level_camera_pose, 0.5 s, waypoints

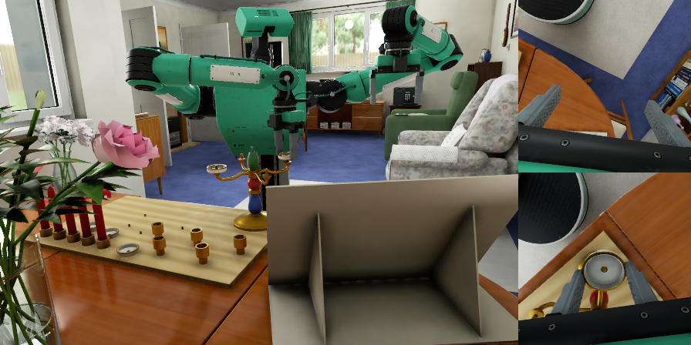R 68 218 1021, 0 100 0, 58 0 -81, 52. L 380 83 1042, 0 100 0, 99 0 -10, 110. Base. Camera 427, -1 26 97, 100 5 0
R517555505500600500558500419052 L595521511500600500599500490110 B500500500

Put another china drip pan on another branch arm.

R517557505500600500559500419041
